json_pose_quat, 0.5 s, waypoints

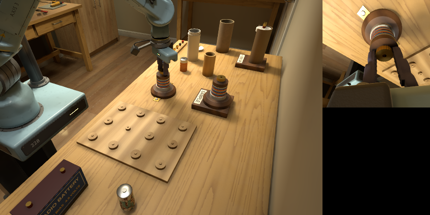R 473 338 99, 0 1 -100, 84 -54 0, 27. Camera 785 -280 473, -35 69 -63, 90 44 -2
{"arm": {"position": [0.473, 0.338, 0.099], "rotation": [0.003, -0.877, -0.480, -0.004], "gripper": 0.027}}

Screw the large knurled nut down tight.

{"arm": {"position": [0.486, 0.343, 0.098], "rotation": [0.004, -0.999, 0.045, 0.000], "gripper": 0.020}}
